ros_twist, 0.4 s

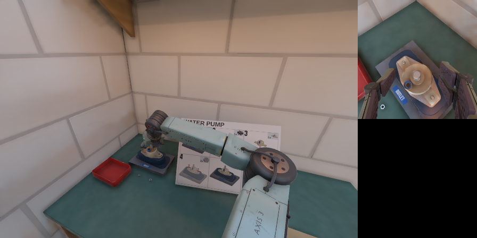R 825 118 108, 52 24 -82, 42 -91 0, 76. Base. Camera 248 -3 543, 90 -3 -44, -4 -100 0

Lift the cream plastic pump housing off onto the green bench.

twist: {linear: {x: -0.001, y: 0.001, z: -0.050}, angular: {x: 0.00, y: 0.00, z: 0.00}}
gripper: {position: 0.076}
cmd_vel: {linear: {x: 0.000, y: 0.000}, angular: {z: 0.000}}
